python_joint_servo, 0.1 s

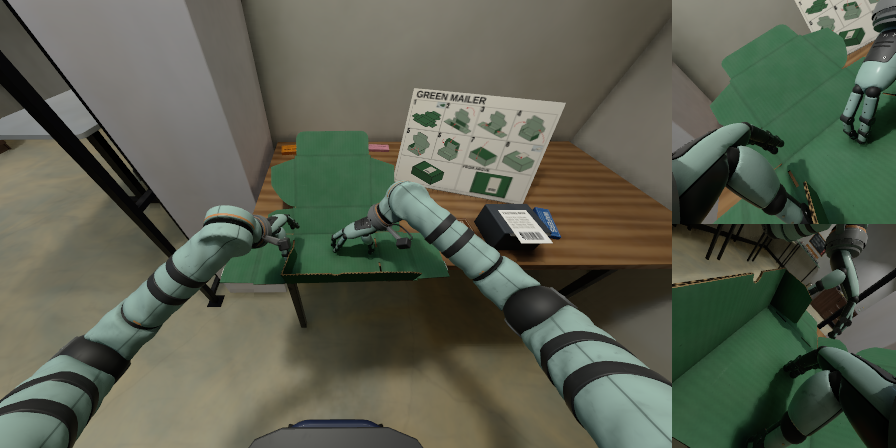R joints 60 31 -35 83 102 -89 -15, 553 -47 794, 1 2 -100, 9 100 2, 81, tips 13 -6 103, 18 88 105, 4 89 105. L joints 45 37 -27 117 61 -98 84, 544 109 841, 6 -28 -96, -100 5 -7, 81, tips 11 11 103, 18 -89 104, 4 -89 105. Torso joints 165. Base. Head 0 34. Camera 199 0 1278, 68 0 -73, 0 -100 0
right.servo_j([1.055, 0.543, -0.613, 1.455, 1.781, -1.555, -0.254])
right.gripper.move(0.081)
right.move_thumb(0.013, -0.006, 0.103)
right.move_index(0.018, 0.088, 0.105)
right.move_middle(0.004, 0.089, 0.105)
left.servo_j([0.790, 0.644, -0.464, 2.040, 1.057, -1.710, 1.464])
left.gripper.move(0.081)
left.move_thumb(0.011, 0.011, 0.103)
left.move_index(0.018, -0.089, 0.104)
left.move_middle(0.004, -0.089, 0.105)
torso.move(0.165)
base.move(0.000, 0.000, 0.000)
head.move(-0.002, 0.595)

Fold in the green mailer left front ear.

right.servo_j([1.058, 0.538, -0.625, 1.441, 1.780, -1.566, -0.258])
right.gripper.move(0.078)
right.move_thumb(0.012, -0.005, 0.103)
right.move_index(0.018, 0.089, 0.105)
right.move_middle(0.007, 0.083, 0.107)
left.servo_j([0.799, 0.602, -0.504, 2.076, 1.032, -1.773, 1.540])
left.move_thumb(0.013, 0.009, 0.104)
left.move_index(0.018, -0.089, 0.105)
left.move_middle(0.004, -0.090, 0.105)
